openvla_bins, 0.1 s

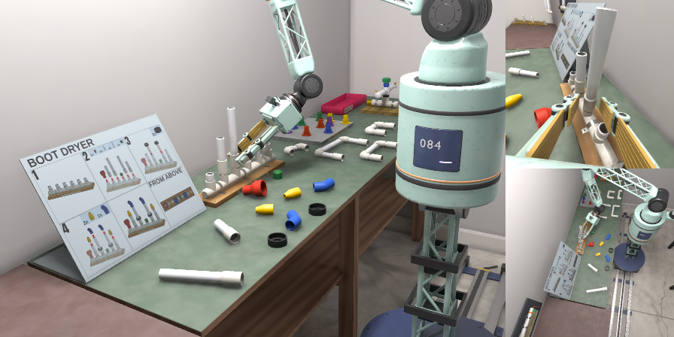R -46 -43 1711, -70 70 -13, -45 -28 85, 54. Base. Camera 650, -6 -94 -34

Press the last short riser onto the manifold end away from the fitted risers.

130 126 129 128 128 128 78 128 128 128
